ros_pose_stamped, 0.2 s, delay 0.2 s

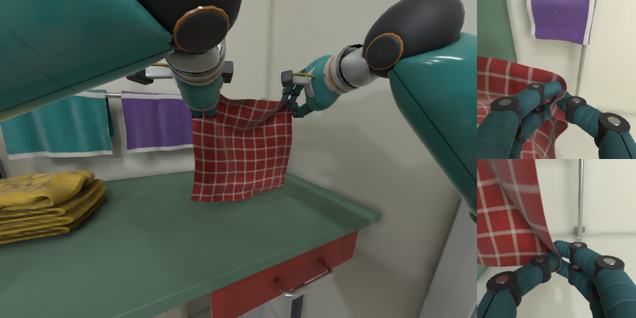R 576 -247 1129, 99 -3 -17, 17 0 99, 0, tips 0 -3 145, 12 4 147, -12 2 148. L 543 -39 1124, 98 -9 -18, 18 0 98, 0, tips 0 7 146, 12 -3 147, -12 -2 146. Base. Head -14 14. Camera 199 -23 1088, 94 -24 -24, -24 -97 0
right_pose: {position: {x: 0.5756, y: -0.2474, z: 1.1291}, orientation: {x: 0.548, y: 0.531, z: 0.449, w: 0.464}}
right_gripper: {position: 0.0000}
right_thumb: {thumb_x: 0.0000, thumb_y: -0.0032, thumb_z: 0.1451}
right_index: {index_x: 0.0115, index_y: 0.0035, index_z: 0.1467}
right_middle: {middle_x: -0.0115, middle_y: 0.0024, middle_z: 0.1476}
left_pose: {position: {x: 0.5435, y: -0.0391, z: 1.1240}, orientation: {x: 0.563, y: 0.522, z: 0.430, w: 0.475}}
left_gripper: {position: 0.0000}
left_thumb: {thumb_x: 0.0000, thumb_y: 0.0065, thumb_z: 0.1457}
left_index: {index_x: 0.0115, index_y: -0.0032, index_z: 0.1474}
left_middle: {middle_x: -0.0115, middle_y: -0.0016, middle_z: 0.1463}
base: {forward: 0.0000, left: 0.0000, turn_left: 0.000}
head: {pan: -0.245, tilt: 0.244}

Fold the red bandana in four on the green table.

right_pose: {position: {x: 0.5758, y: -0.2472, z: 1.1291}, orientation: {x: 0.548, y: 0.531, z: 0.449, w: 0.464}}
right_thumb: {thumb_x: 0.0000, thumb_y: 0.0192, thumb_z: 0.1315}
right_index: {index_x: 0.0115, index_y: -0.0143, index_z: 0.1372}
right_middle: {middle_x: -0.0115, middle_y: -0.0164, middle_z: 0.1373}
left_pose: {position: {x: 0.5437, y: -0.0390, z: 1.1240}, orientation: {x: 0.563, y: 0.522, z: 0.430, w: 0.475}}
left_thumb: {thumb_x: 0.0000, thumb_y: -0.0168, thumb_z: 0.1315}
left_index: {index_x: 0.0115, index_y: 0.0170, index_z: 0.1368}
left_middle: {middle_x: -0.0115, middle_y: 0.0163, middle_z: 0.1365}
base: {forward: 0.0003, left: 0.0000, turn_left: 0.000}
